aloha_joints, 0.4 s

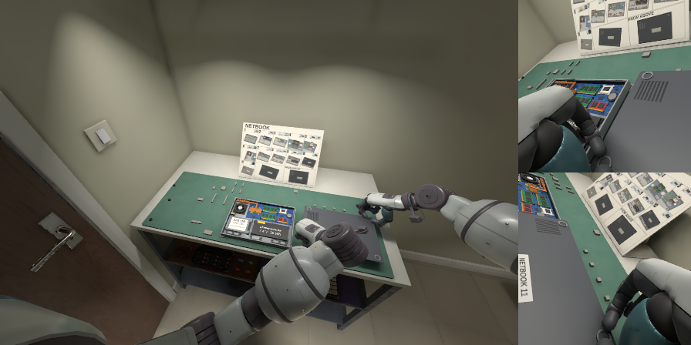R joints 65 59 -73 87 96 -43 -32, 692 -325 54, -4 6 -100, 66 75 2, 4, tips 25 38 133, 27 72 136, 9 55 80. L joints 25 -1 -48 109 -31 -115 82, 522 -76 55, 7 -4 -100, -67 -75 -1, 3, tips 24 -40 133, 27 -74 136, 8 -54 80. Torso joints 553. Base. Head 13 41. Camera 131 18 721, 74 17 -65, 22 -98 0
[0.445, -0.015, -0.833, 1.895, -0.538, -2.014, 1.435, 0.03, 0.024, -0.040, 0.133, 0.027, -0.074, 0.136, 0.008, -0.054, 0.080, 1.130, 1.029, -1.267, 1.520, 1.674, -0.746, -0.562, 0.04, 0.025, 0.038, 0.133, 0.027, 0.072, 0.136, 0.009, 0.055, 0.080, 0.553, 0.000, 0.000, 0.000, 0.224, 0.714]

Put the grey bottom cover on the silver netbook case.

[0.393, 0.085, -0.729, 2.038, -0.507, -2.010, 1.344, 0.00, 0.025, -0.050, 0.129, 0.029, -0.064, 0.131, 0.008, -0.056, 0.078, 1.167, 0.962, -1.298, 1.609, 1.505, -0.745, -0.329, 0.00, 0.025, 0.047, 0.129, 0.028, 0.063, 0.131, 0.009, 0.055, 0.079, 0.553, 0.000, 0.000, 0.000, 0.223, 0.714]
